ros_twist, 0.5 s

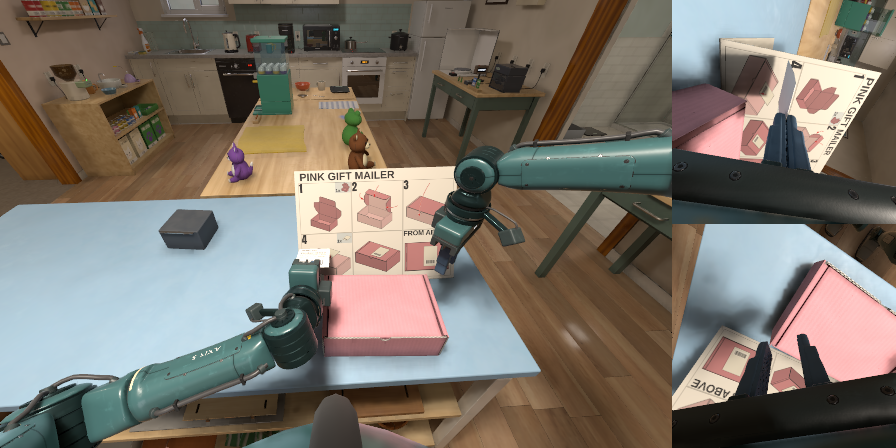R 490 -224 180, 0 0 -100, -71 71 0, 30. L 498 45 155, 93 -8 -36, 36 1 93, 0. Base. Head 0 39. Camera 115 0 584, 78 0 -63, 0 -100 0

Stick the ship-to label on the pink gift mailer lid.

right_twist: {linear: {x: 0.000, y: 0.000, z: 0.000}, angular: {x: 0.00, y: 0.00, z: 0.00}}
right_gripper: {position: 0.030}
left_twist: {linear: {x: -0.097, y: -0.229, z: 0.000}, angular: {x: 0.00, y: 0.02, z: 0.04}}
left_gripper: {position: 0.000}
cmd_vel: {linear: {x: 0.000, y: 0.000}, angular: {z: 0.000}}
head: {pan: 0.00, tilt: 0.00}
